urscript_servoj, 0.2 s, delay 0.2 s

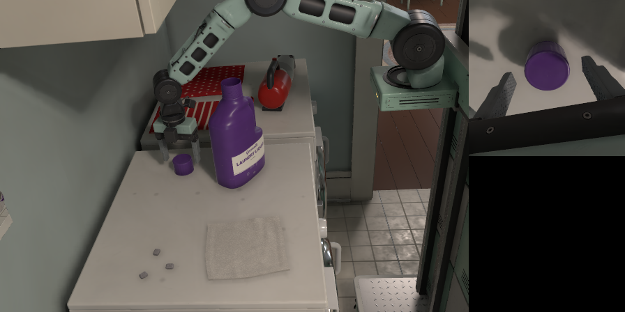R joints 5 64 17 70 -20 49 -63, 850 -80 46, 0 0 -100, -98 20 0, 86. Torso joints 763. Camera 537 1029 779, 12 -83 -55, -99 -7 -11
servoj([0.0948, 1.1184, 0.2949, 1.2214, -0.3536, 0.8534, -1.0952])
rq_move(56)
set_torso([0.763])

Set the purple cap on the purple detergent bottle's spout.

servoj([0.0881, 1.1634, 0.2853, 1.2093, -0.3614, 0.8176, -1.0910])
